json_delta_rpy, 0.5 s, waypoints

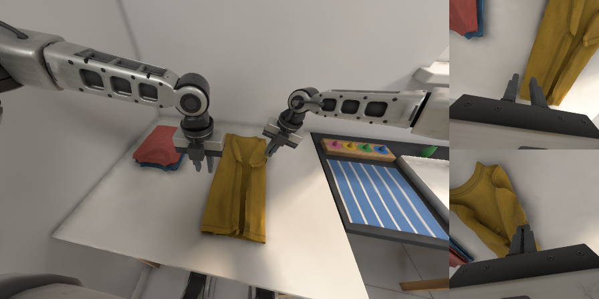R 519 -81 53, 0 23 -97, -22 -95 -22, 4. L 370 113 111, 0 -1 -100, 2 -100 1, 24. Base. Camera 120 14 440, 70 12 -70, 17 -99 0

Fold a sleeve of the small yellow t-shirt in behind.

{"right": {"position": {"x": 3.9, "y": -2.8, "z": 5.5}, "rotation": {"roll": 5.0, "pitch": -0.4, "yaw": -0.1}, "grip": 0.06}, "left": {"position": {"x": 43.9, "y": -21.4, "z": -2.8}, "rotation": {"roll": -1.5, "pitch": -0.5, "yaw": 5.8}}, "base": {"forward": 0.2, "left": 0.0, "turn_left": 0.0}}
